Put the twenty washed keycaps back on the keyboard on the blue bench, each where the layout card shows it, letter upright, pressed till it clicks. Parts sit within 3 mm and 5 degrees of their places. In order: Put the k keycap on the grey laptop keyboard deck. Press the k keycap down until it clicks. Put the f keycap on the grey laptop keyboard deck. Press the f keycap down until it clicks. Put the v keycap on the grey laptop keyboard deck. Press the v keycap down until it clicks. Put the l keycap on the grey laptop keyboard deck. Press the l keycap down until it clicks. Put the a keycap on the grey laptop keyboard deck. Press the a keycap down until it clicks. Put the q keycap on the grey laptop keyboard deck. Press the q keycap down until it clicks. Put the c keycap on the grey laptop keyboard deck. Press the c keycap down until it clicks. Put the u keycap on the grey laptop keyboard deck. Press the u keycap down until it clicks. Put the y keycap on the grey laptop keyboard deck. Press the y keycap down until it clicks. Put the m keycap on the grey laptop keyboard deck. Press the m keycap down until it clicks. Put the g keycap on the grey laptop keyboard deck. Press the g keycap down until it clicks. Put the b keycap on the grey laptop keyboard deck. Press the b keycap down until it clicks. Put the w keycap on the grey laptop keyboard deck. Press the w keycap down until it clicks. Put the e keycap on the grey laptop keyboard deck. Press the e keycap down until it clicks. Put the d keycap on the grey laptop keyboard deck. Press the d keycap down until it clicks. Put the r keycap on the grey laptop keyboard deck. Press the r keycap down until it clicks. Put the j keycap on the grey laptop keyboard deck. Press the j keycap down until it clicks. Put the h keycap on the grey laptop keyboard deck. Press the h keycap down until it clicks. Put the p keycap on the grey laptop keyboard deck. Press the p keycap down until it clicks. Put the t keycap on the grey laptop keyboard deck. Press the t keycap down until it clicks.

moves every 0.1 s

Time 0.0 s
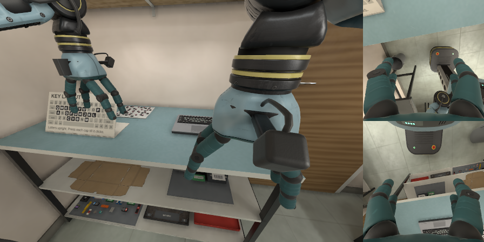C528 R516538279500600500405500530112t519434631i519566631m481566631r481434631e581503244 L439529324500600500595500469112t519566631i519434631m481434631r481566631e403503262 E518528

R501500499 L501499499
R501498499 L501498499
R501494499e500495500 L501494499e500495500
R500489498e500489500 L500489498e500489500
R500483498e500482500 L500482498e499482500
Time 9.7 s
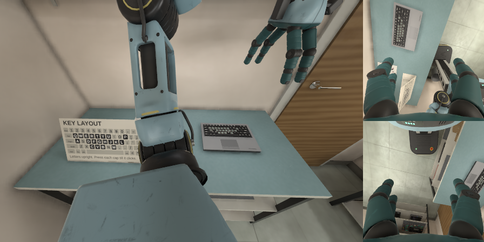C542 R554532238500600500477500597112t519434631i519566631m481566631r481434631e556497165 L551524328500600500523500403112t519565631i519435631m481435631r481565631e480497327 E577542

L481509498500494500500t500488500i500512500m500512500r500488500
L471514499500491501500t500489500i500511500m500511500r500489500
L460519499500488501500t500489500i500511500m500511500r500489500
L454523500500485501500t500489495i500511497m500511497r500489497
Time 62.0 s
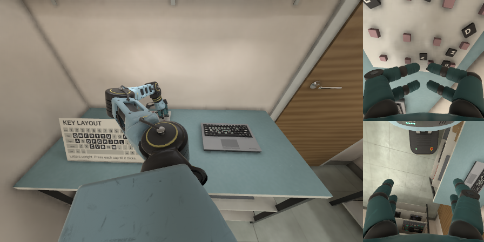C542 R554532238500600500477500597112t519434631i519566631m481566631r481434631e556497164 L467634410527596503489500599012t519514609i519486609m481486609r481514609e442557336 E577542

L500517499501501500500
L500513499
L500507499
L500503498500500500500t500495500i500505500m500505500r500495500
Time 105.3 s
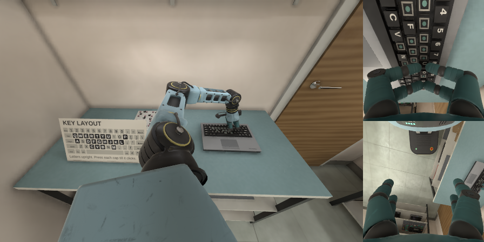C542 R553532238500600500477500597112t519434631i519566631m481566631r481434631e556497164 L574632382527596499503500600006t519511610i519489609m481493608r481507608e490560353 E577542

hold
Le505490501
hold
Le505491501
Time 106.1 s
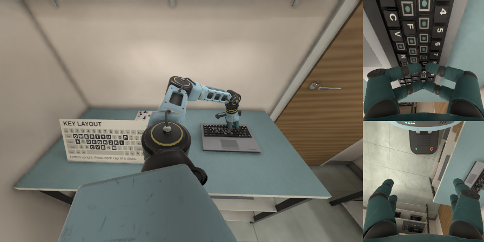C542 R553533238500600500477500597112t519434631i519566631m481566631r481434631e556498164 L574633382528596499503500600006t519511610i519489609m481493608r481507608e492555354 E577542

L499503499
L500506499t500496497i500505498m500503498r500497498
L499507499i500506497m500504497r500496497
L499505499i500505497m500503498r500497498
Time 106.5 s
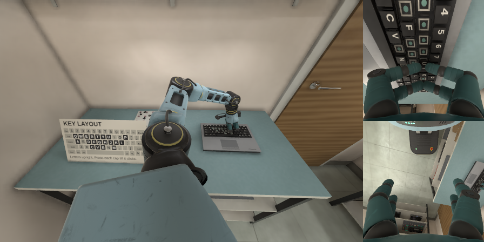C542 R553533238500600500477500597112t519434631i519566631m481566631r481434631e556497164 L574635382527596499503500600005t519510609i519489610m481494608r481506608e492556354 E577542

Lt500499500i500502499m500501500r500499500
Lt500502500i500499499m500498500r500502500
Lt500504500i500497499m500496500r500504500
Lt500505500i500496499m500495500r500505500
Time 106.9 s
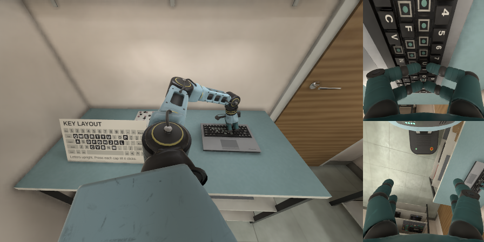C542 R553533238500600500477500597112t519434631i519566631m481566631r481434631e556498164 L574636382527596499503500600009t519512609i519487609m481491608r481509608e493556354 E577542

L500499499t500503500i500498500m500495501r500506501
hold
hold
Lr500501500
L499497499t500501501m500499500
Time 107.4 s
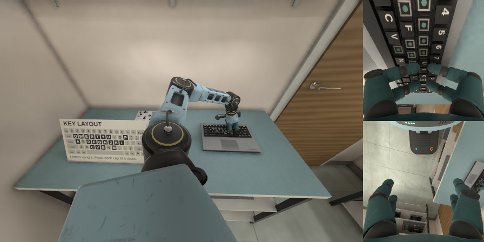C542 R553533238500600500477500597112t519434631i519566631m481566631r481434631e556498164 L574636382527596499503500600012t519514609i519486609m481487609r481513609e493556354 E577542

L499494499t500496500i500505500m500505500r500495500
L501494499t500495500m500505500
L502495498t500495500i500505500
L502498498t500495500i500505500m500505500r500495500
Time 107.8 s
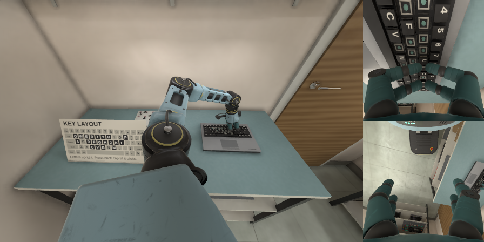C542 R553533238500600500477500597112t519434631i519566631m481566631r481434631e556497164 L575634382528596499503500600004t519510609i519490609m481491609r481509609e493556354 E577542

Lt500495500i500505500m500505500r500495500
L500501499t500497500i500503500m500502500r500498500
L499501499t500498499i500503498m500503498r500497498
L499503499t500497498i500504497m500504497r500496497
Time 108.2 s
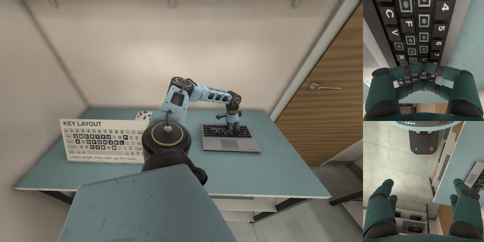C542 R553533238500600500477500597112t519434631i519566631m481566631r481434631e556497164 L575635382527596499503500600000t519507610i519493609m481494610r481507609e493556354 E577542

L499504499t500498498i500503498m500503498r500497498
L499506499
L499508499t500498498i500504497m500504497r500496497
Lt500495497i500508495m500508494r500492494
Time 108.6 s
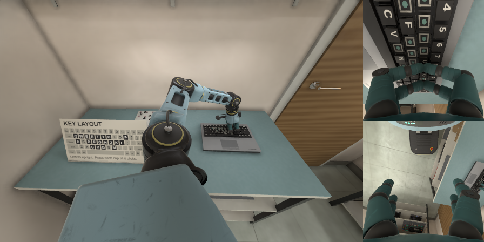C542 R553533238500600500477500597112t519434631i519566631m481566631r481434631e556498165 L575636382528596499503500600000t519506608i519494608m481494609r481506609e494556354 E577542

Lt500493495i500511492m500512490r500488490
Lt500493496r500489491
hold
Lt500494497i500510494m500511492
L499503499
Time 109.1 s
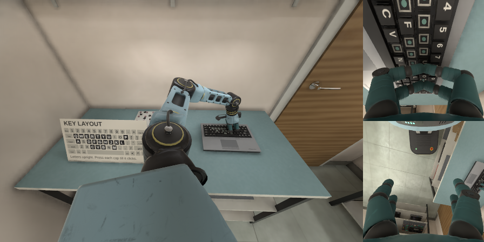C542 R554533239500600500477500597112t519434631i519566631m481566631r481434631e556498165 L575636382527596499503500600000t519505606i519495606m481495608r481506608e495557354 E577542

L499495499
L498486499
L493479500500499499500t500497498i500505496m500506494r500494494
L485476502500497499500t500504500i500497499m500498498r500502498
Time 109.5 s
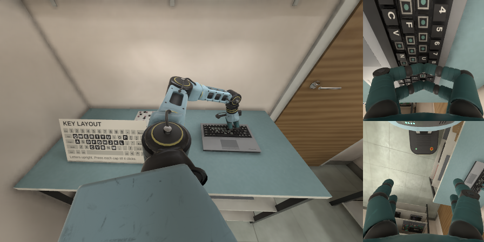C542 R553533238500600499477500597112t519434631i519566631m481566631r481434631e556497164 L574632382527596500503500600000t519506608i519495608m481495608r481506608e492556353 E577542

L470479505500494500500t500508501i500492501m500492500r500508500
L455485509500491500500i500492501m500491501r500508501
L438492514500487500500e447498495
L426497517499484500500e439501490
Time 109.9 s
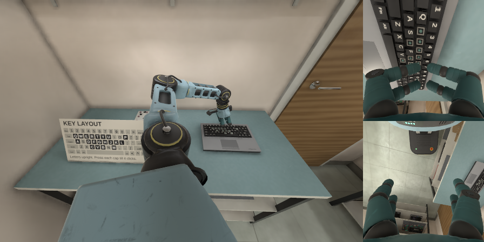C542 R553532238500600500477500597112t519434631i519566631m481566631r481434631e556497164 L557627386528596503490499600010t519513609i519487609m481487609r481513609e478553353 E577542

Re499504502 L419499519499483500500e437503484
L417499519499482500500e439502478
L417499518499482500500
L416500518499482501500
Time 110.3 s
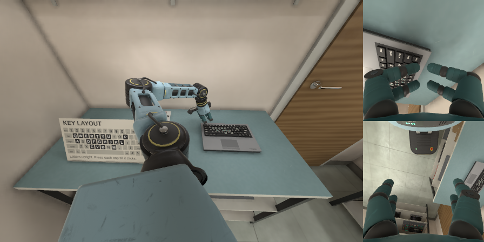C542 R554532238500600500477500597112t519434631i519566631m481566631r481434631e556497164 L529626393527596509469500595011t519513609i519486609m481486609r481514609e456554346 E577542

L416501518500483501500e456500472
L416500519500483501500
L416500519500482501500
L416499519500482501500e471499473
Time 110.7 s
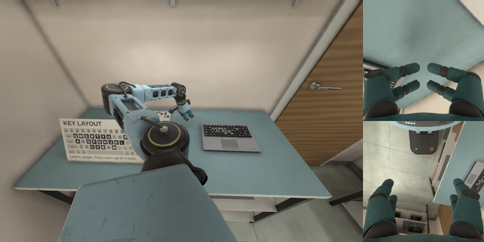C542 R554532238500600500477500597112t519434631i519566631m481566631r481434631e556498164 L500627400524596514450500586011t519513609i519486609m481486609r481514609e441553336 E577542

L416499518500482500500e476502476
L416499518500482500500e480503478
L416500518500482500500e485504482
L416500518500482501500e490504487
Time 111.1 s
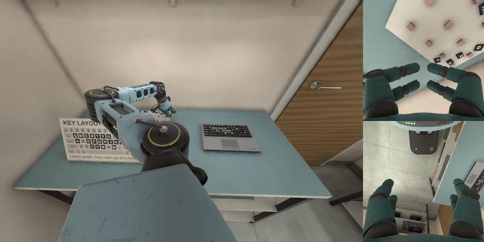C542 R554532238500600500477500597112t519434631i519566631m481566631r481434631e556497165 L470627407521596518432501573011t519513609i519486609m481486609r481514609e434554328 E577542

L416501518500482501500e494507491
L417502517500483501500
L425505516501484501500
L436508514501486501500
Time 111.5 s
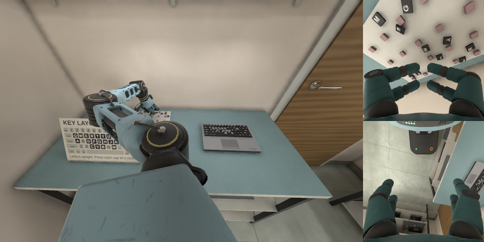C542 R554532238500600500477500597112t519434631i519566631m481566631r481434631e557497164 L442628413517596522419501558011t519514609i519486609m481486609r481514609e433556326 E577542

L454511510501490501500
L470512506500493501500
L485511503
L494508501
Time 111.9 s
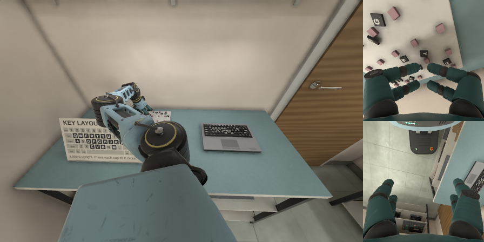C542 R554532238500600500477500597112t519434631i519566631m481566631r481434631e556497164 L431632415515596523414501552011t519514609i519486609m481486609r481514609e435560329 E577542

L499505500
L501502499501500501500
hold
L500499499
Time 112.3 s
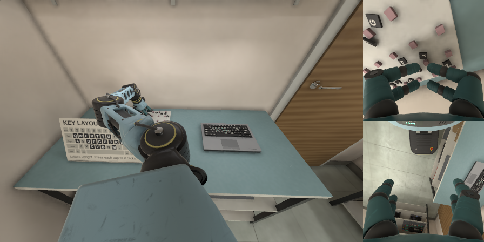C542 R554532238500600500477500597112t519434631i519566631m481566631r481434631e556497164 L431633415514596524414500552011t519514609i519486609m481486609r481514609e435560329 E577542

hold
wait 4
L501499499
L502499499
hold
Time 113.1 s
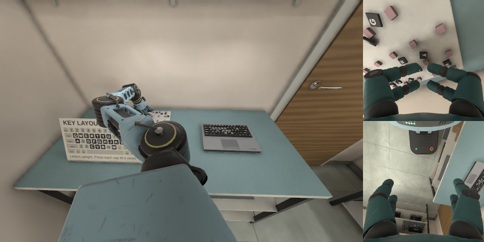C542 R554532238500600500477500597112t519434631i519566631m481566631r481434631e556497164 L432633415514596524414500552011t519514609i519486609m481486609r481514609e435560329 E577542

hold
hold
L500507499500499500500
L500515499
L501517499500499500500
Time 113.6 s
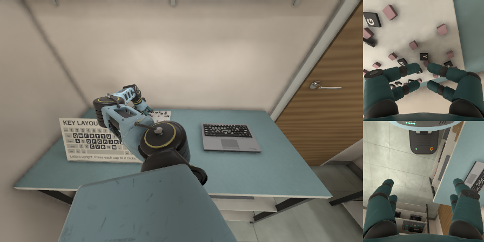C542 R554532238500600500477500597112t519434631i519566631m481566631r481434631e556497165 L432635415514596524414500551011t519514609i519486609m481486609r481514609e436561329 E577542

L500513499
L500507499
Lt500495500i500505500m500505500r500495500
L500501498
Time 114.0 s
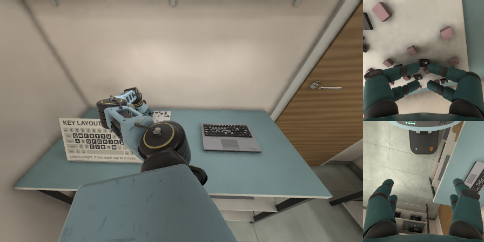C542 R554532238500600500477500597112t519434631i519566631m481566631r481434631e556497164 L432639415514596524414500551011t519513609i519486609m481486609r481514609e437563330 E577542

Lt500495500m500505500
Lt500500501i500500501m500505500r500495500
Lm500505500r500495501
L500501499m500505500
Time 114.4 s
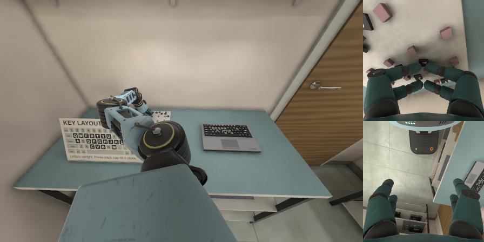C542 R554532238500600500477500597112t519434631i519566631m481566631r481434631e556497165 L432639415514596524414500551006t519511610i519489609m481492609r481508609e437563330 E577542

Lt500498499i500502499m500501499r500500499
Lt500496498i500505497m500503497r500497497
Lt500495497i500506496m500504495r500496495
Lm500504496
Lr500497497
Lm500503498r500497498
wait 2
L500496499
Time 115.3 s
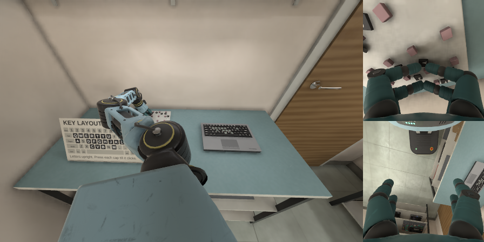C542 R554532238500600500477500597112t519434631i519566631m481566631r481434631e556497165 L432639415514596524414500551006t519510609i519489609m481494608r481506608e437563330 E577542

L501491499
L506484498500501500500t500496498i500506497r500498499
L513479495500503500500t500497499i500504498m500501500r500499500e492491492
L528477492500506500500
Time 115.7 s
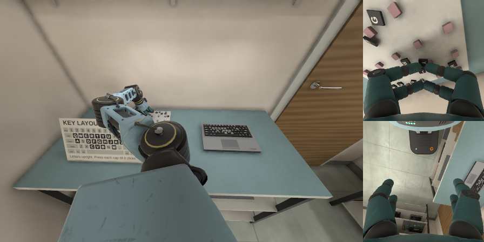C542 R554532238500600500477500597112t519434631i519566631m481566631r481434631e556497164 L435634414514596523415500552005t519510610i519488610m481494608r481507608e435560328 E577542

L544477489500510500500i500505497m500501499
L561480485500513500500t500497498r500498499
L572483482500516499500i500506496m500502498r500498498e496486496
L579489480500518499500m500503498r500497498e501492503
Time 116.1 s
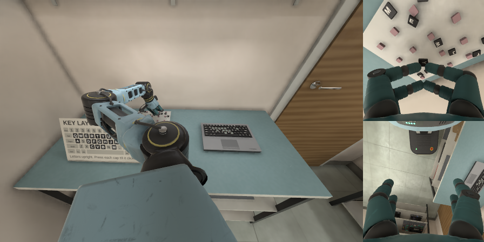C542 R554532238500600500477500597112t519434631i519566631m481566631r481434631e556498165 L456627410517596521424499565005t519510610i519489610m481494608r481507608e432555325 E577542

L581494480500518499500t500496497i500507495e506494508
L582498480499518499500m500504498r500497498e511497514
L581499479499518499500e514498517
L581500479499519499500e520500523
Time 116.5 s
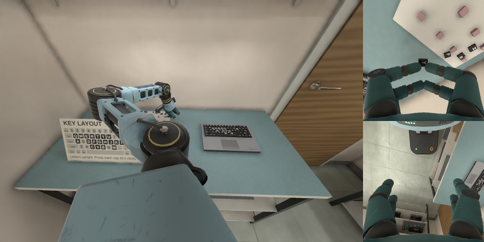C542 R554532238500600500477500597112t519434631i519566631m481566631r481434631e556497164 L484627403521596517440499580005t519510610i519488610m481494608r481506608e435553329 E577542

L581499479500519499500e522500523
L580499479500519499500e528501527
L580499479500518499500e532501528
L579499479500518499500e537502528
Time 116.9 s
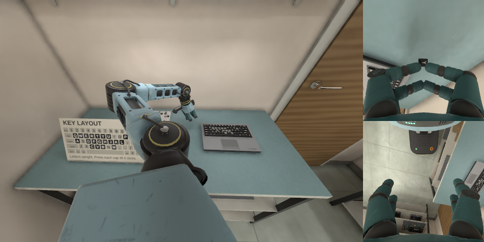C542 R554532238500600500477500597112t519434631i519566631m481566631r481434631e556497164 L513626396525596511459500591005t519510610i519488610m481494608r481506608e444552338 E577542

L579499479500518499500t500497498i500506496m500502498e542503528
L579498479500518499500r500498498e547503527
L578499478500518499500
L578498478500518499500i500507495m500503498r500497498
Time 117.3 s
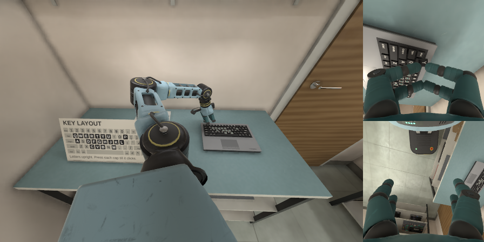C542 R554532238500600500477500597112t519434631i519566631m481566631r481434631e556497164 L541627389527596505480500598005t519510610i519489610m481494608r481507608e460553348 E577542

L576499479500518500500
L570502481500516500500t500496497
L560506483501514499500
L543509487501510499500
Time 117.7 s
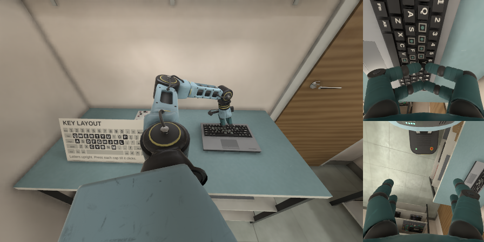C542 R554532238500600500477500597112t519434631i519566631m481566631r481434631e556497164 L562628384527596500498500600005t519510610i519489610m481494608r481506608e480554354 E577542

L526510492501506499500
L512509496
L504508498500501499500
Lt500497498i500506496m500502499r500498499
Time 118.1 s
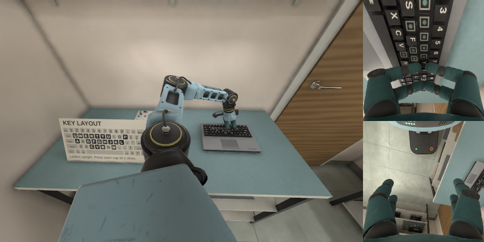C542 R553532238500600500477500597112t519434631i519566631m481566631r481434631e556497164 L570631382527596499503500600005t519510610i519489610m481494608r481506608e487554354 E577542

Lt500498499i500505497m500501500r500499500
L499500500
Lm500501499r500499499
hold
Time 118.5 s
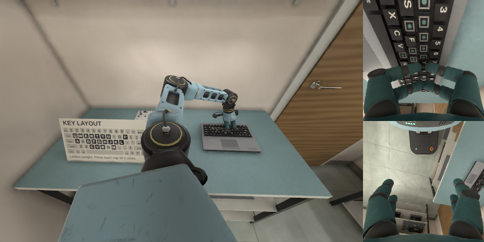C542 R553532238500600500477500597112t519434631i519566631m481566631r481434631e556497164 L570632382528596499504500600005t519510610i519489610m481494609r481507609e488555354 E577542

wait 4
L498498499
hold
hold
hold
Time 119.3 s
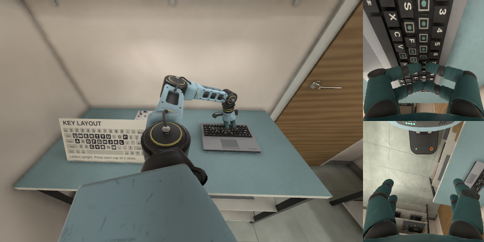C542 R553532238500600500477500597112t519434631i519566631m481566631r481434631e556497164 L569632382528596499503500600005t519510610i519489610m481494608r481507608e487555354 E577542

L500503499t500497497i500505496m500502498r500498498
L500506499t500496497i500507495m500504497r500496497
L500507499
L499506499i500506496m500503498r500497498
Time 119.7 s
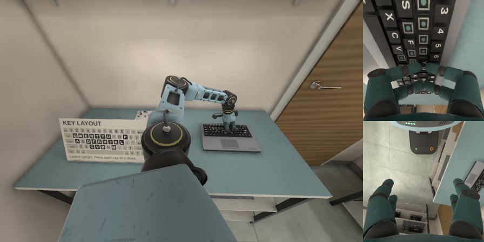C542 R553532238500600500477500597112t519434631i519566631m481566631r481434631e556497164 L569634382527596499503500600005t519510610i519489610m481494608r481506608e488555354 E577542

Lt500499500i500502499m500501500r500499500
Lt500501500i500499500m500498500r500502500
Lt500504500i500496500m500496500r500504500
Lt500505500i500495500m500495500r500505500
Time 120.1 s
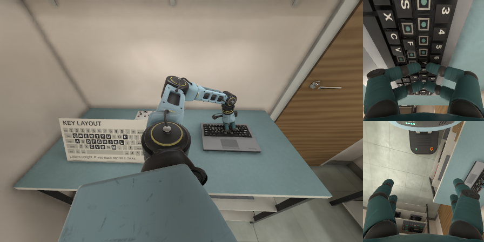C542 R553532238500600500477500597112t519434631i519566631m481566631r481434631e556497164 L569635382528596499503500600009t519512610i519487610m481492608r481509608e488555354 E577542

Li500497500
Lm500498500r500502500
L499499499t500502501
Lt500502501
L499496499
L499494499t500495500i500506499m500504501r500496501
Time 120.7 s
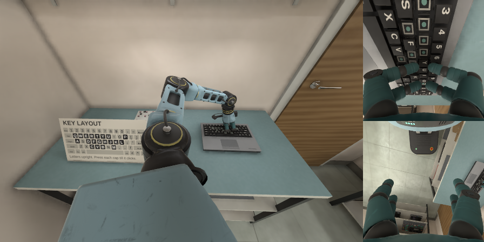C542 R553532238500600500477500597112t519434631i519566631m481566631r481434631e556497165 L569635382527596499503500600014t519515610i519485610m481489608r481512608e488555354 E577542

L500494499
L501496498t500494499m500504501r500496501
Lt500494499i500505500m500505500r500495500
L501499498t500495500i500505500
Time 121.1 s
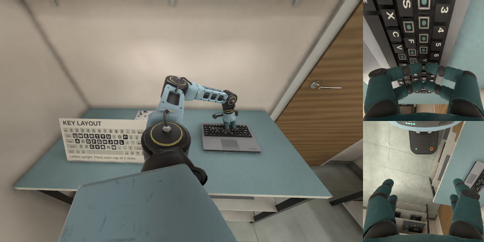C542 R553532238500600500477500597112t519434631i519566631m481566631r481434631e556497164 L570633382528596499503500600002t519509609i519491609m481493609r481507609e488555354 E577542

L500500499t500495500i500505500
L499501499t500499499i500502499m500503498r500497498
L499503499t500498498i500503498m500505497r500496497
L499504499r500495497
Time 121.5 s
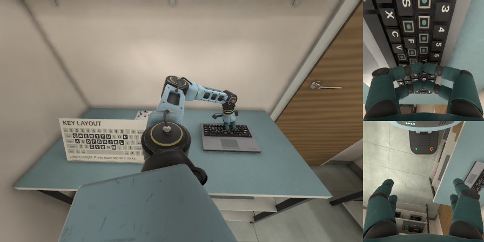C542 R553532238500600500477500597112t519434631i519566631m481566631r481434631e556497164 L570634382528596499503500600000t519506609i519493609m481494610r481507610e488555354 E577542

L500506499
L500508499m500503498r500496498
L499508499t500496497i500506496m500508494r500492494
Lt500494496i500510493m500512491r500488491
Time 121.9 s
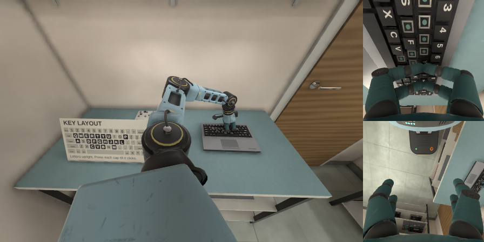C542 R554532238500600500477500597112t519434631i519566631m481566631r481434631e556497165 L570635383528596499503500600000t519505607i519494608m481495610r481506610e490556354 E577542

Lt500493496i500511493m500513490r500487490
hold
Lm500512490
L499503499
L499496499
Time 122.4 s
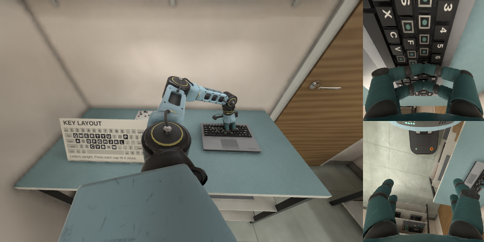C542 R554532239500600500477500597112t519434631i519566631m481566631r481434631e556497165 L570635382527596499503500600000t519505607i519495607m481495610r481505609e490556354 E577542

L498487499t500494497i500510494
L493479500t500497498i500506496m500507493r500492493
L485475499t500504500i500498499m500498497r500501497
L469479499t500509501i500492501m500492499r500508499
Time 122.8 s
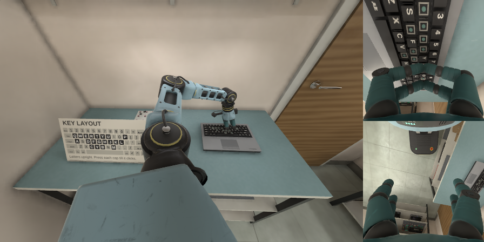C542 R553532238500600500477500597112t519434631i519566631m481566631r481434631e556497164 L567629382528596499503500600000t519507608i519493608m481494609r481506608e485554354 E577542

L452486500i500492501m500492500r500508500
L436492501e442498489
L424496502e435500482
L417499501e434502476
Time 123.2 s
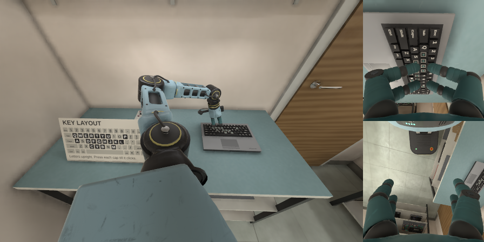C542 R553531238500600500477500597112t519434631i519566631m481566631r481434631e556497164 L545626383528596500503499600011t519514609i519486609m481487609r481513609e466553350 E577542

L414499501m500499500e436502470
L414500500e440500465
L414500501e446498462
L414500501e452497460
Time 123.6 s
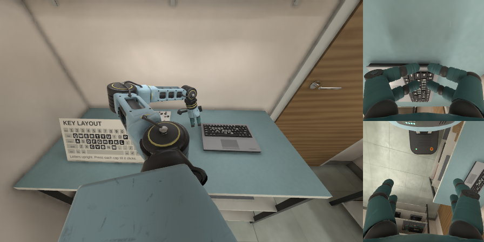C542 R554532238500600500477500597112t519434631i519566631m481566631r481434631e556497164 L515626383528596499503500600012t519514609i519486609m481486609r481514609e444554339 E577542

L413500502500499501500e458499458
L413500501e464499459
L413500501e471500462
L413502501e476495465
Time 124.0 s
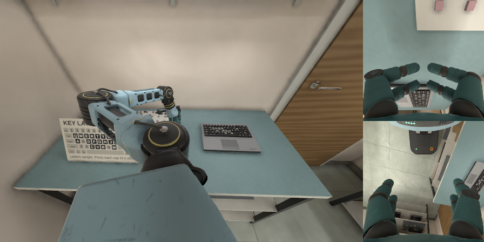C542 R554532238500600500477500597112t519434631i519566631m481566631r481434631e557497165 L485627384528596500502499600012t519514609i519486609m481486609r481514609e431553324 E577542

L415503501e484485473
L423506501e492477485
L434508501e498475494
L452511501e502481501
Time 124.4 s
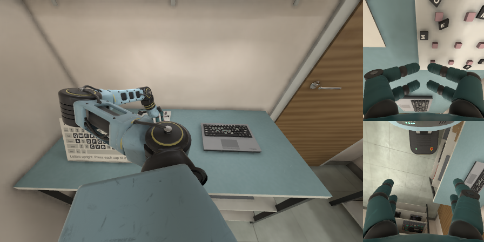C542 R554532238500600500477500597112t519434631i519566631m481566631r481434631e557497165 L460629384528596499503500600012t519514609i519486609m481486609r481514609e427547316 E577542

L468511501e504487505
L484510500e505492508
L493508500e504495506
L498505499
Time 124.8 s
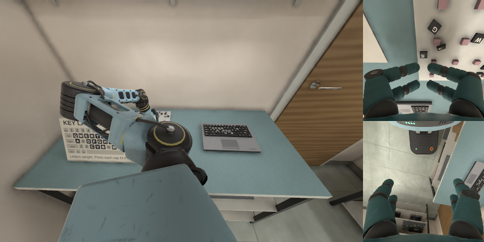C542 R554532238500600500477500597112t519434631i519566631m481566631r481434631e556497164 L454633385528596500502500600012t519514609i519486609m481486609r481514609e428544318 E577542

L500502499
hold
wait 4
L501500499
hold
